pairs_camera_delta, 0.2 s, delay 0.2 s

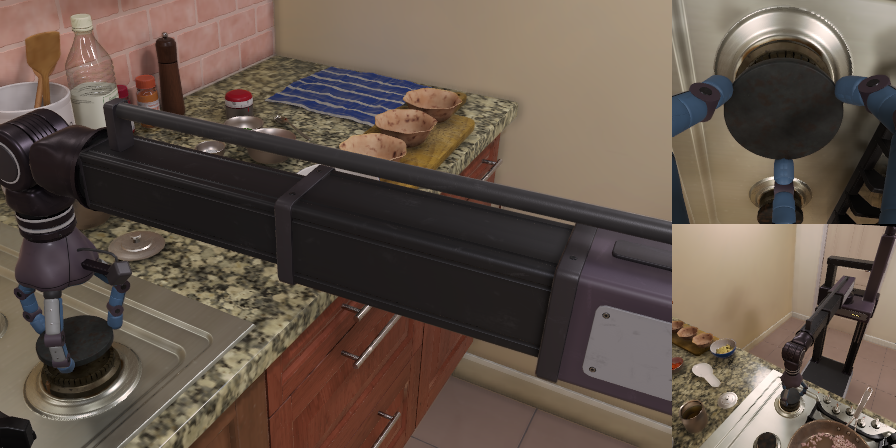R -318 134 860, 0 86 51, -80 30 -51, 82, tips 0 -49 146, 42 25 146, -44 25 146. Camera 619, 0 -86 -51

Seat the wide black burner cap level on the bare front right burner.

position x=+0 y=+23 z=+14 rotation rx=+0.0 ry=+0.0 rz=+0.1 grip=-15 thumb thumb_x=+0 thumb_y=+26 thumb_z=-6 index index_x=-35 index_y=-19 index_z=-11 middle middle_x=+36 middle_y=-21 middle_z=-11
